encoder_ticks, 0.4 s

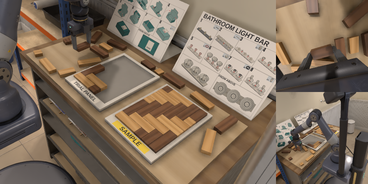R joints -18 39 84 0 57 -75, 509 147 74, 0 0 -100, 100 6 0, 69. Torso joints 526. Base. Camera -100 -798 741, 56 51 -65, 72 -69 8
1842,2487,3004,2047,2698,1194,69,526,0,0,2048

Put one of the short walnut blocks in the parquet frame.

1973,2398,3121,2048,2670,1078,59,526,0,0,2048
